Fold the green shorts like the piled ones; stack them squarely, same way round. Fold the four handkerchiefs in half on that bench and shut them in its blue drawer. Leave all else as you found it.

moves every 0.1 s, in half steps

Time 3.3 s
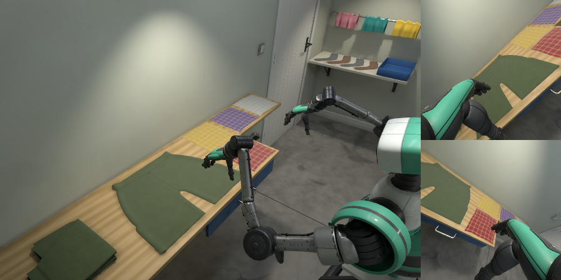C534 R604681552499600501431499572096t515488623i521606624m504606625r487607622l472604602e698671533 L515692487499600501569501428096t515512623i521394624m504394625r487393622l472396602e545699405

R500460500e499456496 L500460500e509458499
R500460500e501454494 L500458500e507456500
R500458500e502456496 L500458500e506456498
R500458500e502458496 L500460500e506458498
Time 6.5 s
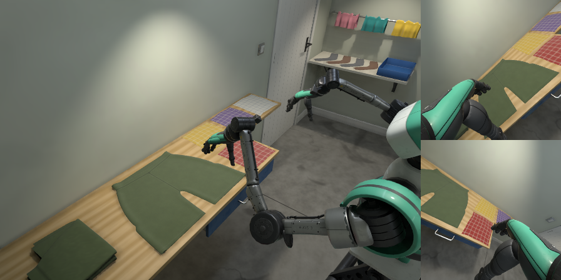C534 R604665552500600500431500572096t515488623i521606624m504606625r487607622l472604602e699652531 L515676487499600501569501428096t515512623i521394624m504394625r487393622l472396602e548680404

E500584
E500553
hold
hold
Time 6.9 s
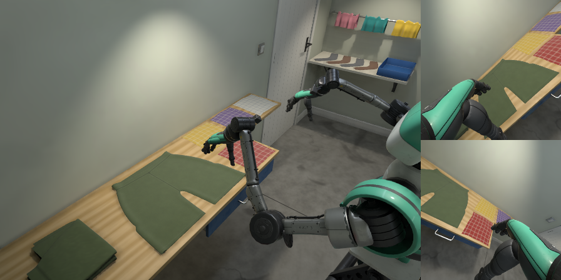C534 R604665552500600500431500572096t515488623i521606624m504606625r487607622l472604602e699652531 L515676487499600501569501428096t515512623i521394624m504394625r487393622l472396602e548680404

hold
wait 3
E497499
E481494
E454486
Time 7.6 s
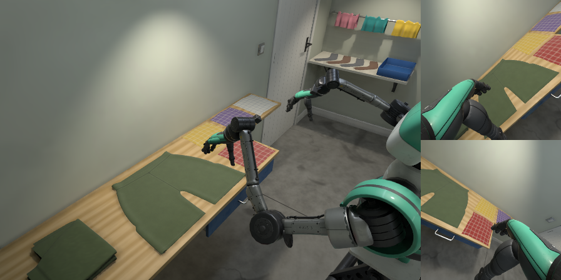C534 R604665552500600500431500572096t515488623i521606624m504606625r487607622l472604602e699652531 L515676487499600501569501428096t515512623i521394624m504394625r487393622l472396602e548680404

E420476
E388466
E363458
E347453
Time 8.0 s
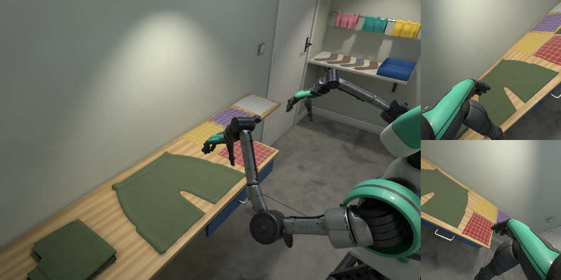C534 R604665552500600500431500572096t515488623i521606624m504606625r487607622l472604602e699652531 L515676487499600501569501428096t515512623i521394624m504394625r487393622l472396602e548680404

E342452
E348454
E364459
E390467
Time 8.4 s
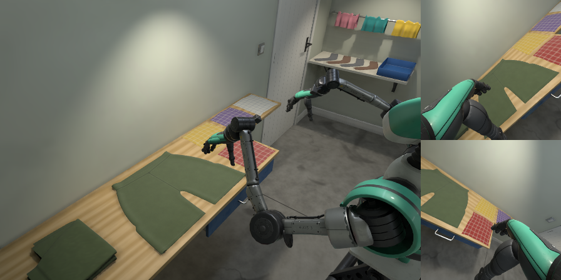C534 R604665552500600500431500572096t515488623i521606624m504606625r487607622l472604602e699652531 L515676487499600501569501428096t515512623i521394624m504394625r487393622l472396602e548680404

E424477
hold
hold
hold
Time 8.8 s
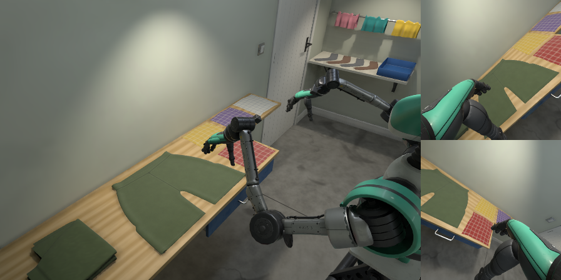C534 R604665552500600500431500572096t515488623i521606624m504606625r487607622l472604602e699652531 L515676487499600501569501428096t515512623i521394624m504394625r487393622l472396602e548680404

hold
hold
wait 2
R500504500 L500502500
R500514500e498514501 L500514500e503518507
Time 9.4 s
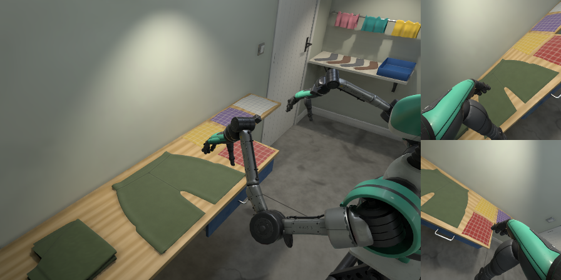C534 R604665552500600500431500572096t515488623i521606624m504606625r487607622l472604602e699652531 L515676487499600501569501428096t515512623i521394624m504394625r487393622l472396602e548680404

R500530500e497532504 L500532500499500498500e505538511
R498548501e497546504 L500550500e504554509
R499554503e499548503 L498552501e503556505
R498546501e500546504 L498546501e501552506
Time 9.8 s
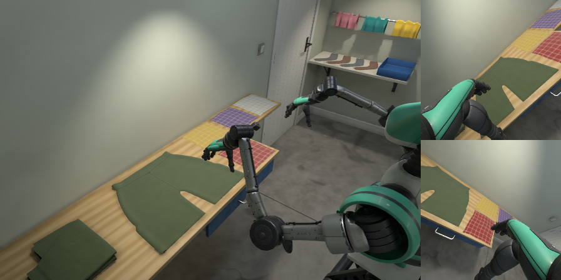C534 R604674552500600500431500572096t515488623i521606624m504606625r487607622l472604602e699660531 L515685487500600500569500428096t515512623i521394624m504394625r487393622l472396602e549690406

R500542500e498546505 L500542500e499550507
R502540499e498546505 L502540499e499550507
R502542499e498546505 L502540499e499548507
R500540500e498542505 L500538500e496546506
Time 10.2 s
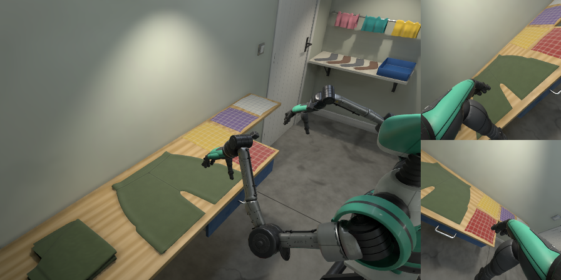C534 R604683552500600500431500572096t515488623i521606624m504606625r487607622l472604602e699670532 L515694487500600500569500428096t515512623i521394624m504394625r487393622l472396602e549701407

R500540500e496544506 L500540500e497548508
R501532497e494542507 L500532500e496546511
R501518497e494534505 L502518499e495536513
R502502499 L501502497e498516510
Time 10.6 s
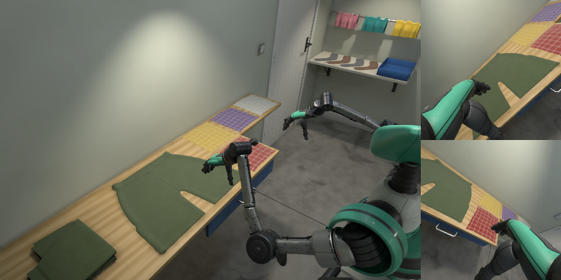C534 R604690552500600500431500572096t515488623i521606624m504606625r487607622l472604602e698678533 L515701487500600500569500428096t515512623i521394624m504394625r487393622l472396602e548710409

hold
hold
hold
hold
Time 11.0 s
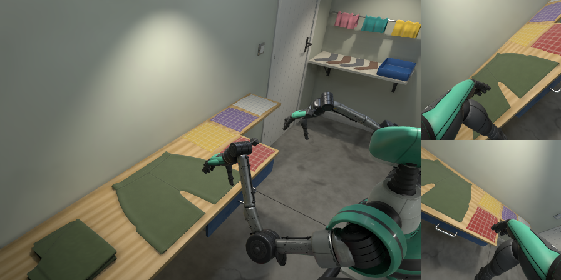C534 R604689552500600500431500572096t515488623i521606624m504606625r487607622l472604602e698678533 L515700487500600501569500428096t515512623i521394624m504394625r487393622l472396602e548710409

E505500
E522498
E550495
E582492
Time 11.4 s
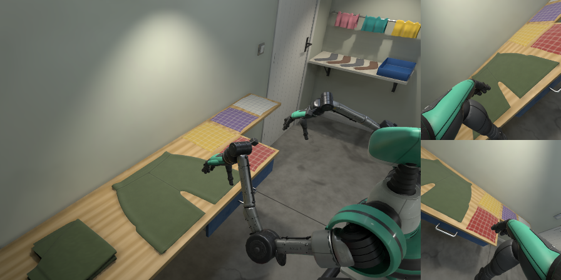C534 R604690552500600500431500572096t515488623i521606624m504606625r487607622l472604602e698678533 L515700487500600500569500428096t515512623i521394624m504394625r487393622l472396602e548710409

E613488
E638486
E656484
E664484
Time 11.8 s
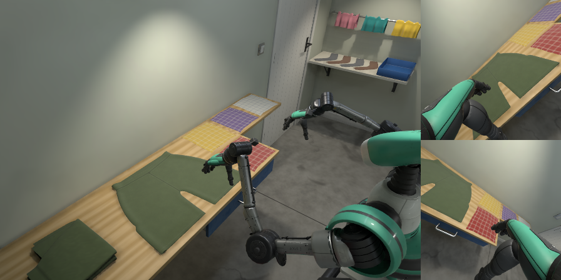C534 R604690552500600500431500572096t515488623i521606624m504606625r487607622l472604602e698678533 L515700487500600500569500428096t515512623i521394624m504394625r487393622l472396602e548710409

E663484
E652485
E633487
E606489
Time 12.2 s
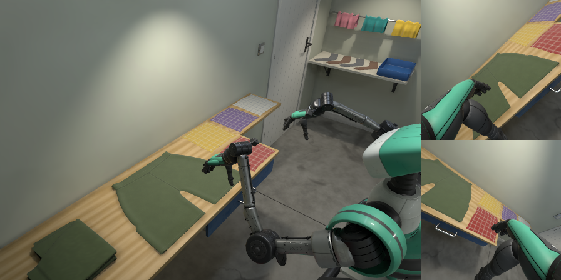C534 R604690552500600500431500572096t515488623i521606624m504606625r487607622l472604602e698678533 L515700487500600500569500428096t515512623i521394624m504394625r487393622l472396602e548710409

E572493
hold
hold
hold
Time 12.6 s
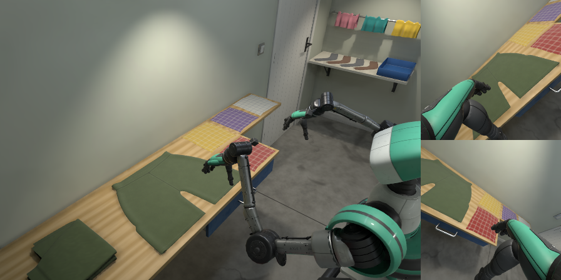C534 R604690552500600500431500572096t515488623i521606624m504606625r487607622l472604602e698678533 L515701487500600500569500428096t515512623i521394624m504394625r487393622l472396602e548710409

hold
hold
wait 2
L504502500501506502500t500495501i500505501m500505500r500505500l500503502
L508504498501512502500t500490501i500510501m500511500r500511500l500508504
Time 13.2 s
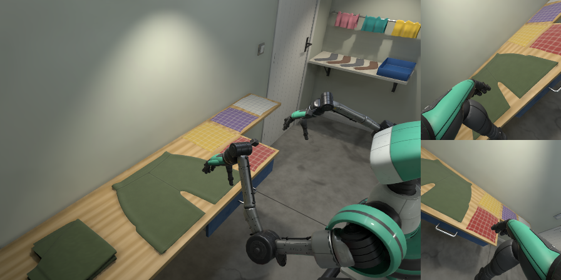C534 R604690552500600500431500572096t515488623i521606624m504606625r487607622l472604602e698678533 L516701487499600501567501426096t515509624i521398625m504397625r488396622l472397603e548710409

L512506493500518500500t500489501i500512501m500512500r500512500l500509505
L517508490499526498500t500487500i500512500m500512500r500512500l501508504
L520512491500532500500t500494500i500503500m500502500r500506500
L522514490500536500500t500489500i500505500m500503500r500506500l500506502
